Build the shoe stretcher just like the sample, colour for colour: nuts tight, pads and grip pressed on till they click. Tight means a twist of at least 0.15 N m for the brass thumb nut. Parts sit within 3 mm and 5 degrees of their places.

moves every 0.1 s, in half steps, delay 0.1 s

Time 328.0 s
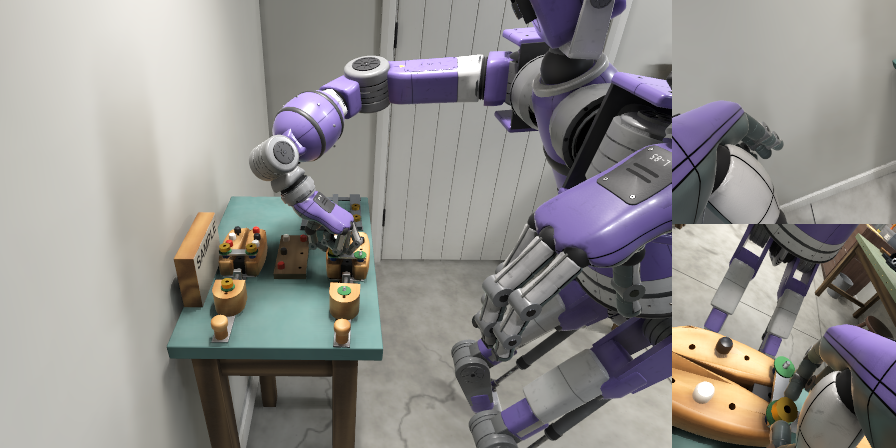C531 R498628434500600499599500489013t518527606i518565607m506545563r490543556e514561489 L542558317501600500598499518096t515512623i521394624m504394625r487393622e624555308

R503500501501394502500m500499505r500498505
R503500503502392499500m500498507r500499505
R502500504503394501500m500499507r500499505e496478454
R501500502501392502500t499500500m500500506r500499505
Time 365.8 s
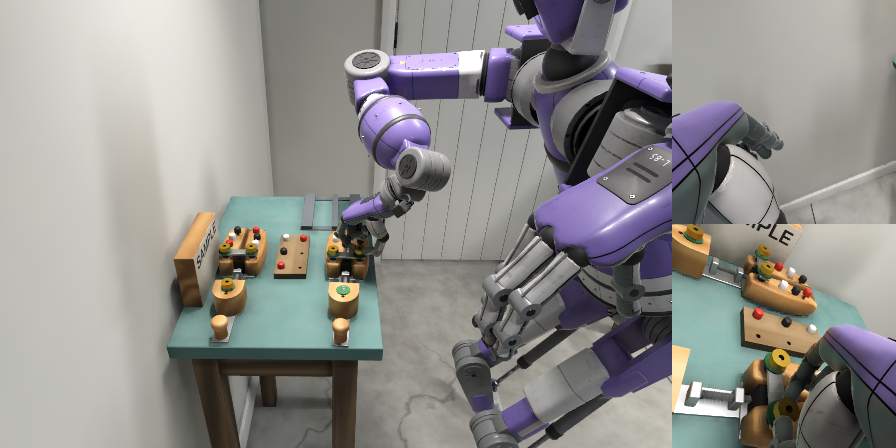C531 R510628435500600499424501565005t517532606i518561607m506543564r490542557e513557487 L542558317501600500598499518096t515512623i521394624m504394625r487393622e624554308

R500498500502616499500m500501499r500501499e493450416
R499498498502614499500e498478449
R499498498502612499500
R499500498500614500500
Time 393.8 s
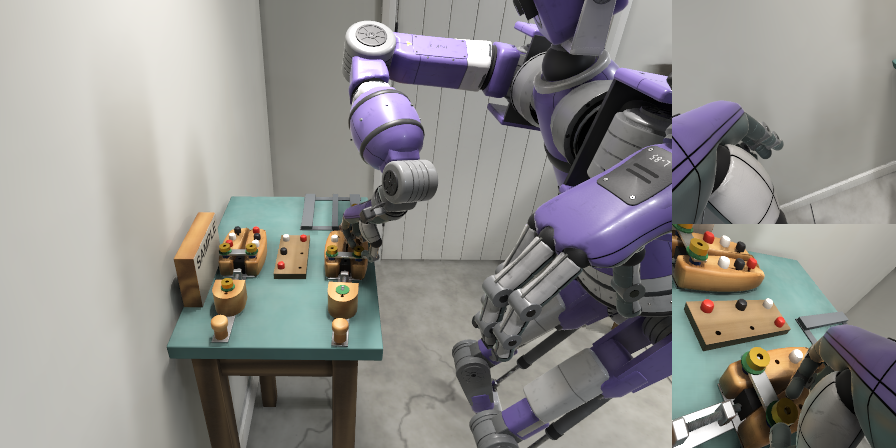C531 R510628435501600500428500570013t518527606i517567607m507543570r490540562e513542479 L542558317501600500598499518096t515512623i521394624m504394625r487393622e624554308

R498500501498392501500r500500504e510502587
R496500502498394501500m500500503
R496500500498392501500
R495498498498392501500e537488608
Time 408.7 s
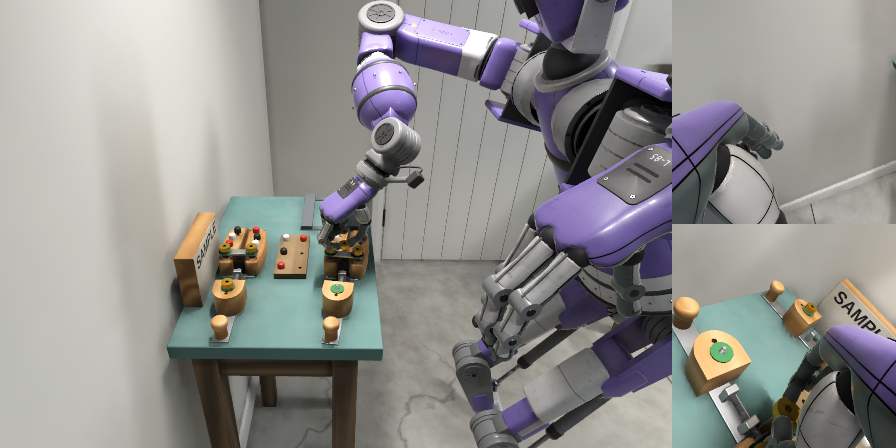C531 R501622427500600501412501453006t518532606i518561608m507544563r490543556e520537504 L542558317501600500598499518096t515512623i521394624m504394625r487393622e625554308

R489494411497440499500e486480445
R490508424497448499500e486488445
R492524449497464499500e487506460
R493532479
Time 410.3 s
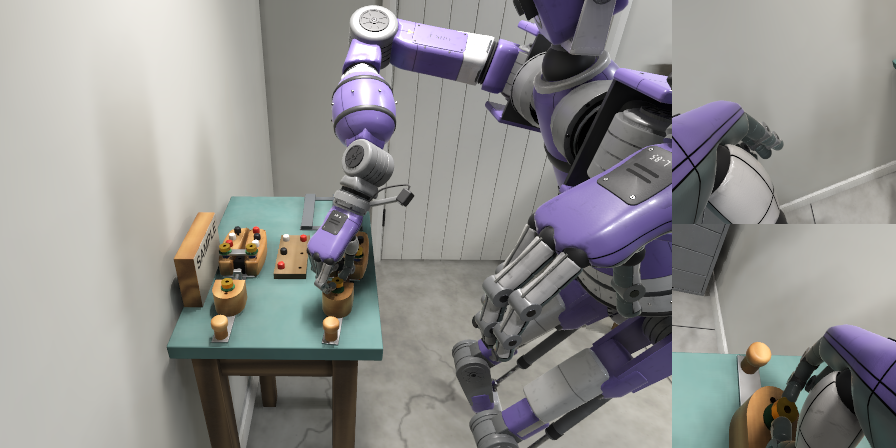C531 R499629410500600500437500422007t518531607i519561608m507545562r490543556e516540493 L542558317501600500598499518096t515512623i521394624m504394625r487393622e624554308

hold
hold
R502500499500512500500t500506497i501492495
R502500499500528500500t500509496i501489494
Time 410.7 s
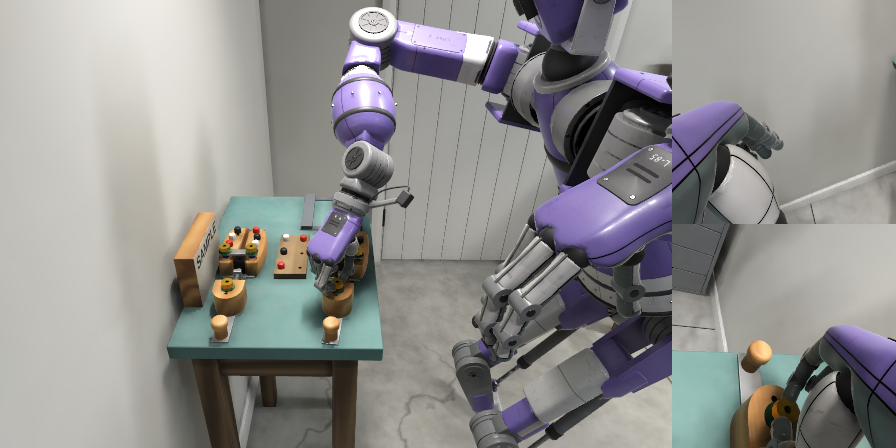C531 R499629410500600500435500424007t518531607i519560608m507545562r490543556e515540493 L542558317501600500598499518096t515512623i521394624m504394625r487393622e624554308

R503500501500548500500t501509495
R503500501500568500500t501510495i502488494e491530473
R502500499500588500500
R502500499500602500500e488532425
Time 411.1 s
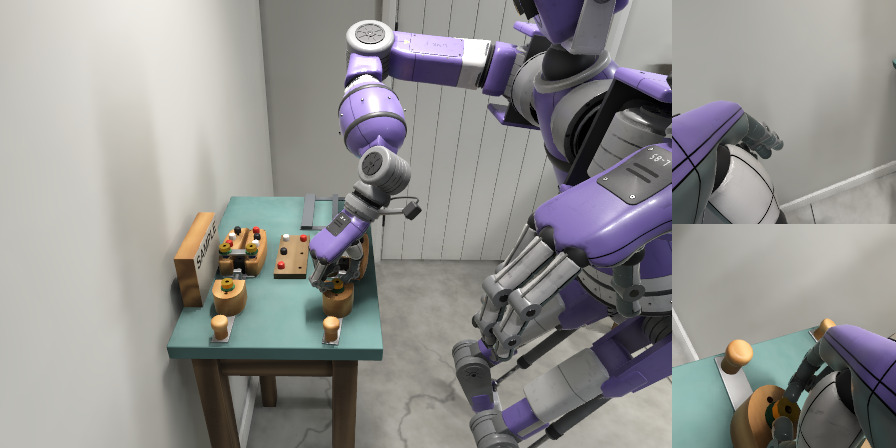C531 R499629410500600500407500463006t517532606i518560608m507545562r490543556e514547487 L542558317501600500598499518096t515512623i521394624m504394625r487393622e625554308

R502500499500610500500
R502500499503610501500
R502500499503612501500
R501500497503612501500e509572429
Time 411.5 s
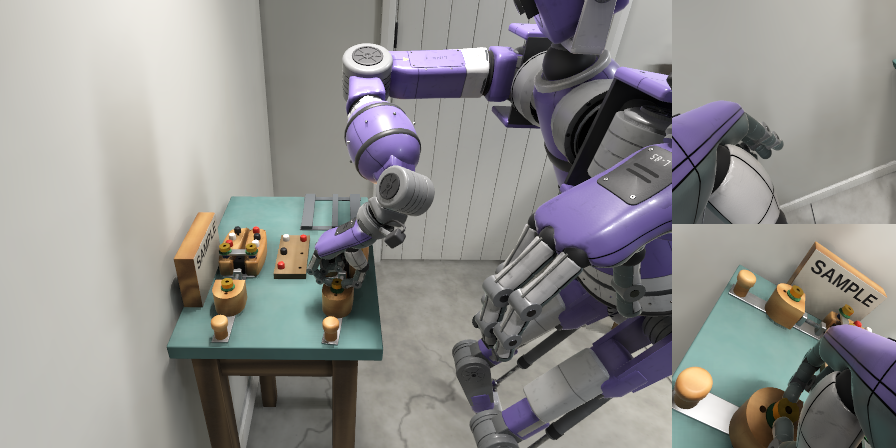C531 R499629411500600499409500542006t517532607i518560608m507545562r490543556e513555470 L542558317501600500598499518096t515512623i521394624m504394625r487393622e625554308

R501500497502610499500e516594441
R504500500502610499500e516556441
R504500500502612499500e513506438
R502500499502612499500e511484443
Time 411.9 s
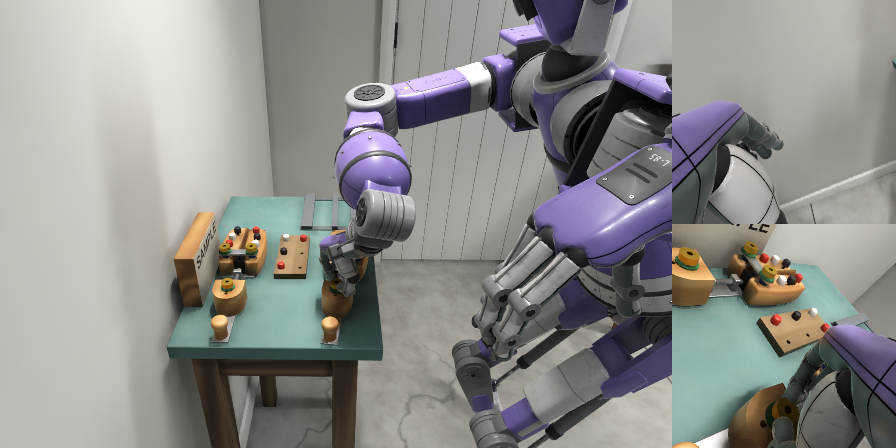C531 R500629410500600500468500595006t517532607i518560608m507545562r490543556e516566458 L542558317501600500598499518096t515512623i521394624m504394625r487393622e624554308

R502500499500612500500e510488457
R500500500501612502500
R500500500500610500500e506512484
R500500500500610500500
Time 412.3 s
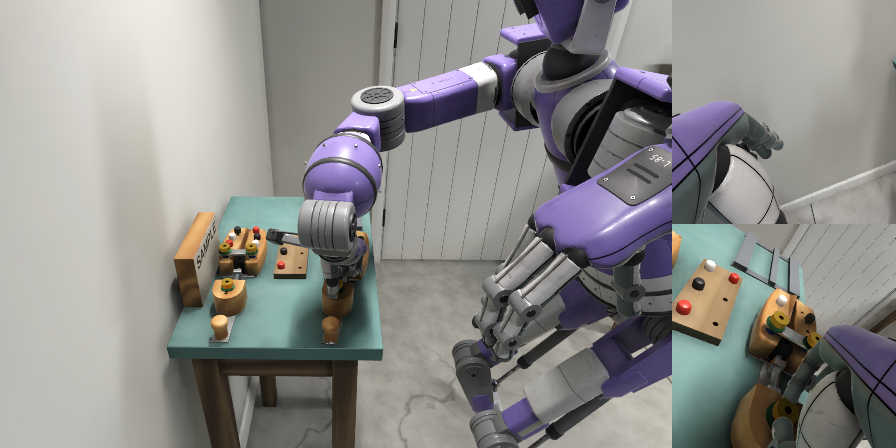C531 R500629410500600500547500588006t517532607i518560608m507545562r490543556e518566451 L542558317501600500598499518096t515512623i521394624m504394625r487393622e625554308

R499500498500610500500e498512516
R499500498500602500500
R500500500500564500500
R500500500498524501500
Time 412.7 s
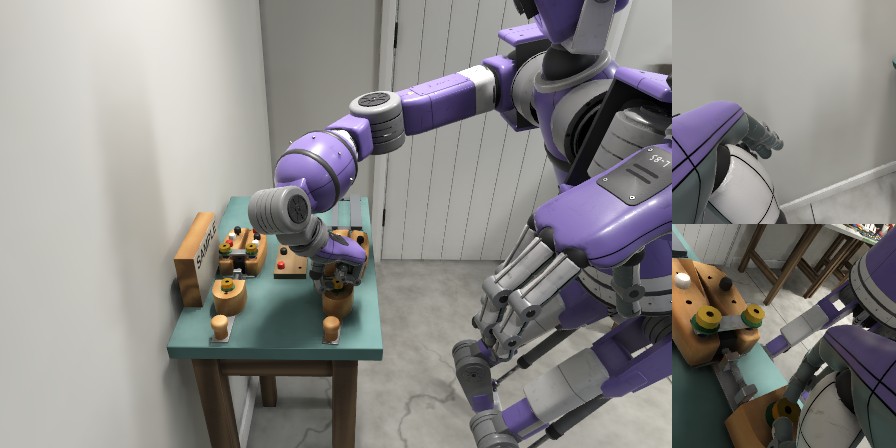C531 R500629410500600501592499539006t517532607i518560608m507545562r490543556e517569455 L542558317501600500598499518096t515512623i521394624m504394625r487393622e625554308

R500500500498504501500
hold
Rt502508496i502491495
R500500500500496500500t501503499i501497499
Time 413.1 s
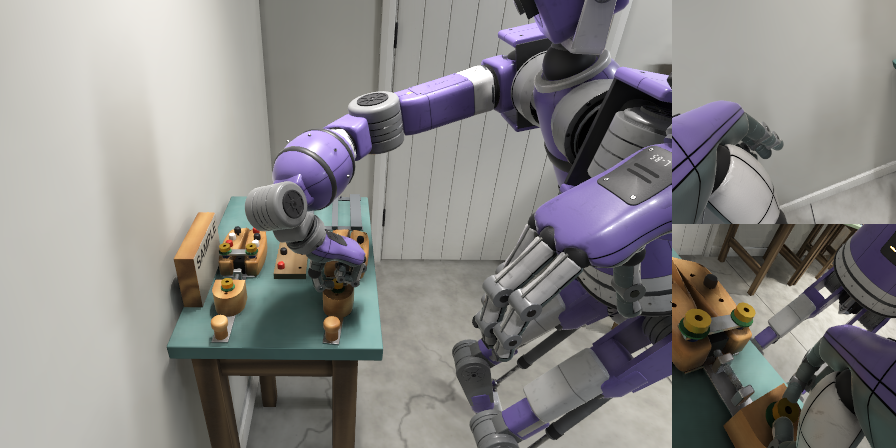C531 R500629410500600500593500537006t517532607i518560608m507545562r490543556e517569456 L542558317501600500598499518096t515512623i521394624m504394625r487393622e625554308

R500500500500492500500t500499500i500501500
R500500500500486500500t500498500
R502500499500476500500t499498500i499501499
R502500499500454500500t500497500i500502500
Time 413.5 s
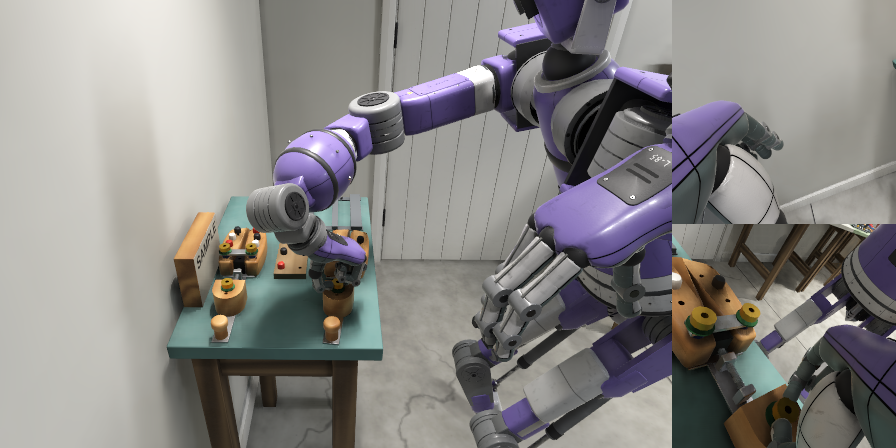C531 R500629410500600500589500546009t517530607i518562608m507545562r490543556e517569454 L542558317501600500598499518096t515512623i521394624m504394625r487393622e625554308

R503500501500430500500t499496500i499504500
R503500501500410500500
R501500502500398500500t500499500i500503500m500499503r500499502
R502500504500392500500m500499506r500499505
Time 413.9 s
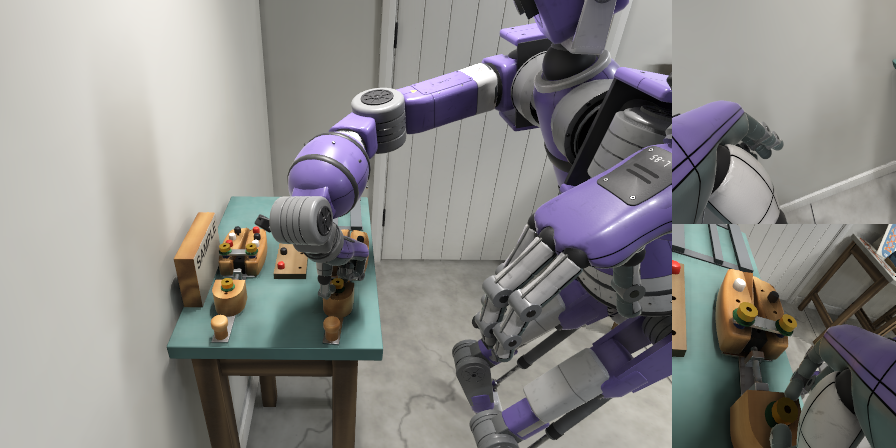C531 R500629410500600500544500590015t517526607i517566608m507545563r490543556e517565451 L542558317501600500598499518096t515512623i521394624m504394625r487393622e625554308

R500500504500392500500r500499506e491490525
R500500504500392500500m500500506r500499506e489500537
R499500503500392500500m500500505r500499505e489508546
R497500503500392500500m500499505e490516558
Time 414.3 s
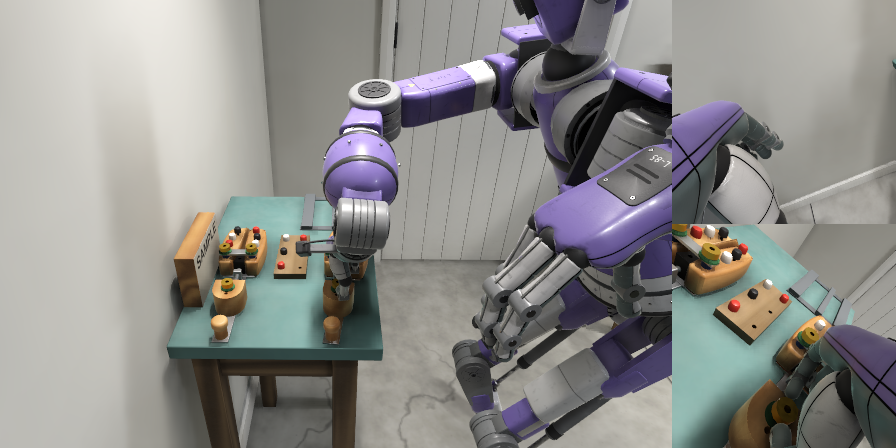C531 R500629411500600500467500594014t517526607i518567608m507544571r490541564e515564458 L542558317501600500598499518096t515512623i521394624m504394625r487393622e624554308

R497500503500392500500t501501499r500499502e491514567
R496500502500392500500t500501499e491494571
R498500501500392500500
R498500501500394500500
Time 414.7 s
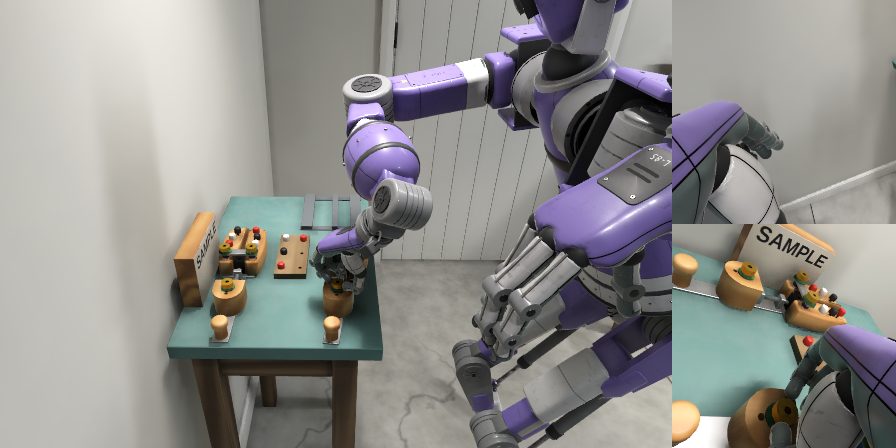C531 R500629411500600500409500541013t517527606i518567608m507543574r490540566e513563473 L542558317501600500598499518096t515512623i521394624m504394625r487393622e625554308

R496500500498394501500
R496500500497394499500
R496500500499392498500
R497500499499392498500
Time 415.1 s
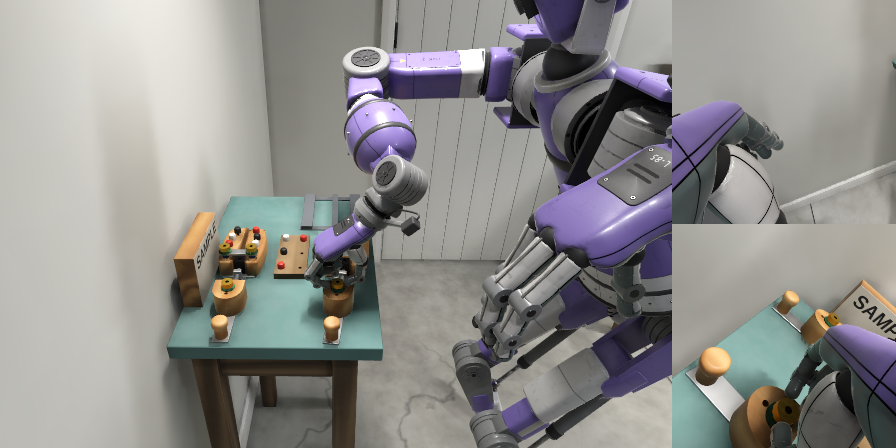C531 R499629411500600501407500464013t517527606i518567608m507543574r490540566e514554490 L542558317501600500598499518096t515512623i521394624m504394625r487393622e625554308

R497500499499394498500
R497500499497402499500e510442528
R498500496497414499500
R497498497497434499500
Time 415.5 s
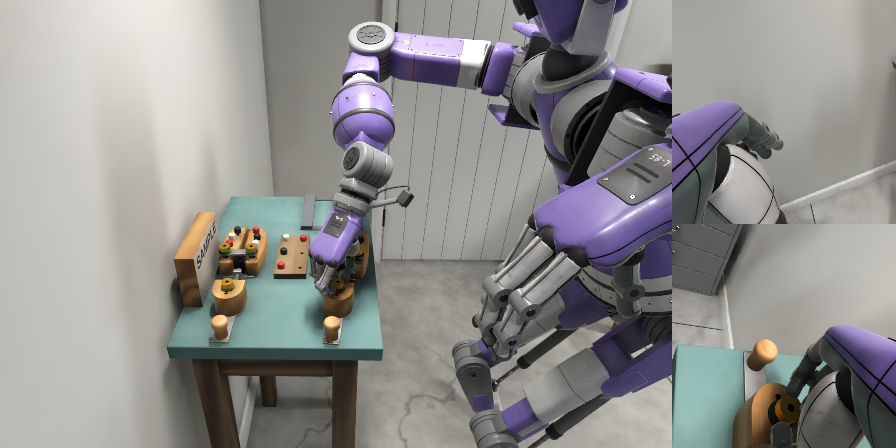C531 R500630411500600501454501411013t517527606i518567608m507543574r490540566e516543496 L542558317501600500598499518096t515512623i521394624m504394625r487393622e624554308

R492494497497464499500
hold
hold
hold
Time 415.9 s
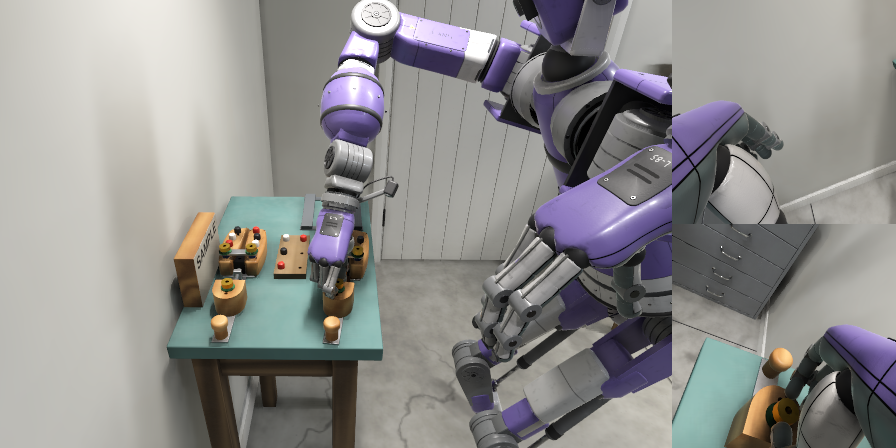C531 R499629410500600500469500405013t517527606i518567608m507543574r490540566e516536492 L542558317501600500598499518096t515512623i521394624m504394625r487393622e624554308

R498500501t500504500i500495499
hold
R498500501500502500500i500495500
R500500500500504500500t500499500i500495500
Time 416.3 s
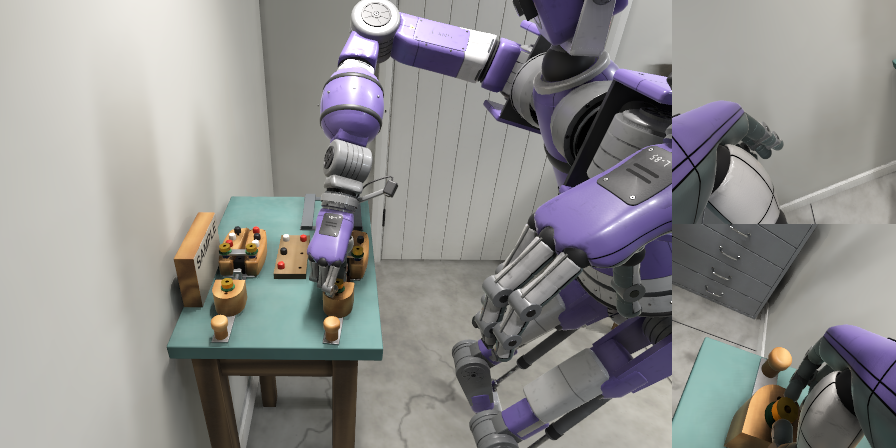C531 R499629410500600500468500405008t517530606i518563608m507543574r490540566e516536492 L542558317501600500598499518096t515512623i521394624m504394625r487393622e624554308

R500502500500508500500i500499500
R500502500500516500500t501503499i501497498m500500499r500500499
R503502501502534499500t501508497i501493496m500500497r500500497
R503502501502558499500t502510496i502491495
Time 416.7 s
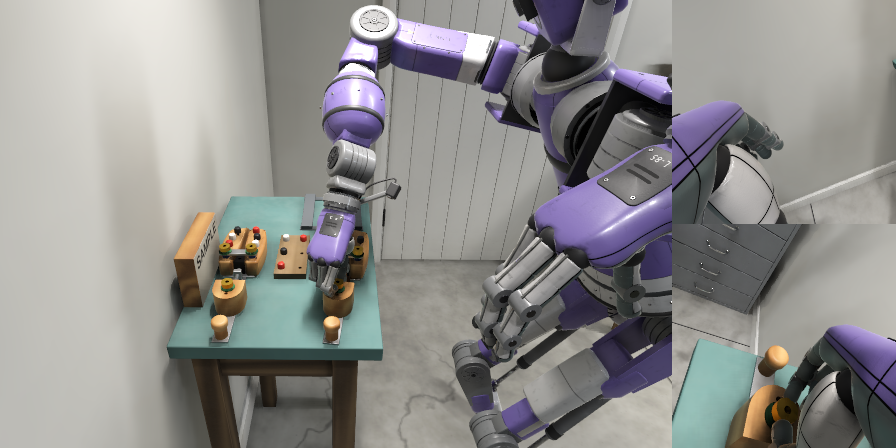C531 R499629410500600501456501410006t517531606i518561607m507543573r490540564e516542496 L542558317501600500598499518096t515512623i521394624m504394625r487393622e624554308

R501500502500584500500t501508496m500500497r500500497e497568508
R500498500498602501500t502510496i502490496m500500497r500500497
R502498499499612503500m500500497
R502498499501612502500m500500497r500501497
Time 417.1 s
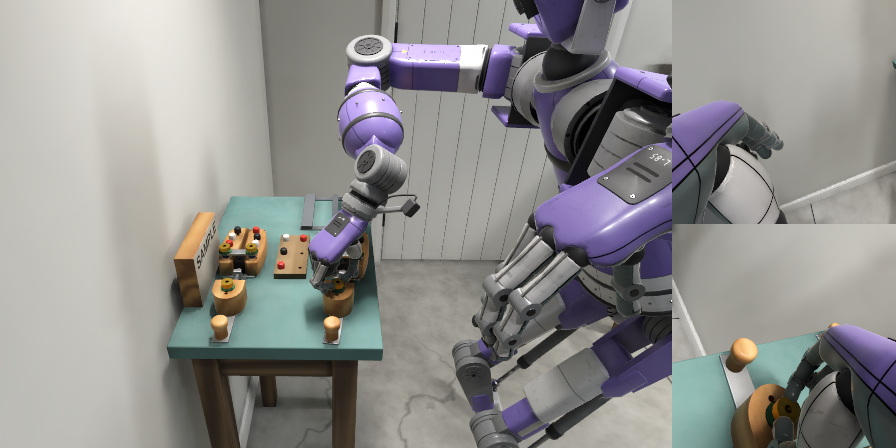C531 R499629411501600500408501460005t517532606i519560607m507543569r490540561e514555492 L542558317501600500598499518096t515512623i521394624m504394625r487393622e625554308

R501500497501610502500m500500497r500501497e489536407
R501500497503610501500
R502500499502610499500m500500497r500501498
R502500499502612499500e506532411
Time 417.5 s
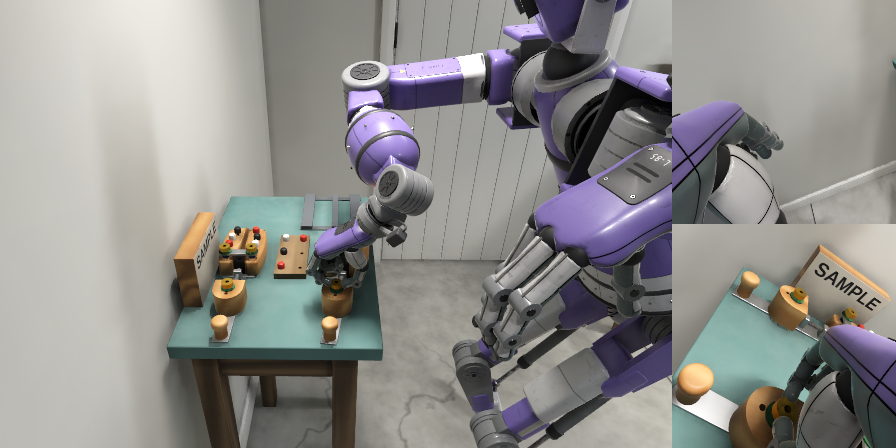C531 R499629411500600499408501539005t517532606i519561608m507543565r490541558e513564474 L542558317501600500598499518096t515512623i521394624m504394625r487393622e625554308

R502500499503612501500
R502500499503610501500m500501499r500501499e513518427
R504500498502610499500e512492434
R502500499502610499500e510480442
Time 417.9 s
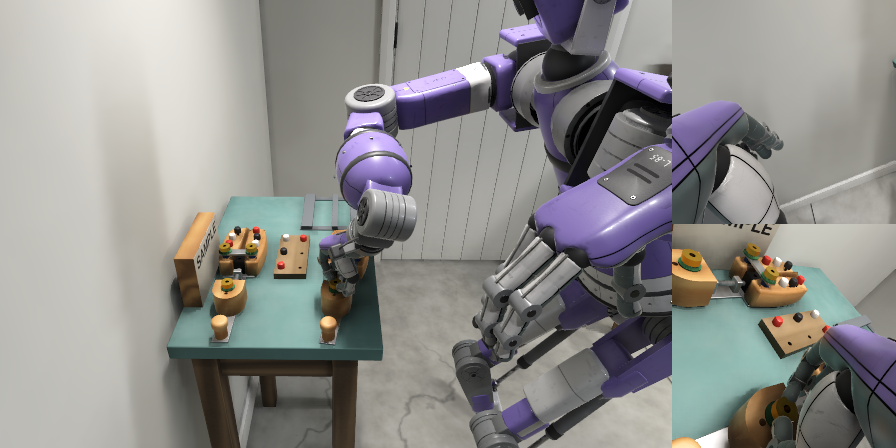C531 R499629411500600500465500594005t518532606i519560608m507544563r490542556e516567459 L542558317501600500598499518096t515512623i521394624m504394625r487393622e624554308

R502500499502612499500e510486452
R500500500500608500500e508498468
R500500500498610501500
R500500500500612500500e504510498
